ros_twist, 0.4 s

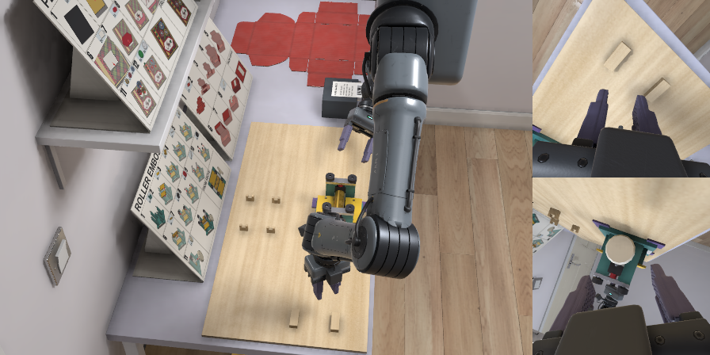R 112 -198 99, 25 87 -42, -87 0 -50, 70. L 153 304 117, 0 0 -100, 87 50 0, 32. Base. Camera 108 1310 1498, 12 -70 -71, -99 -14 -3

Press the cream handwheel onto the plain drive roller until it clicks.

finished: true
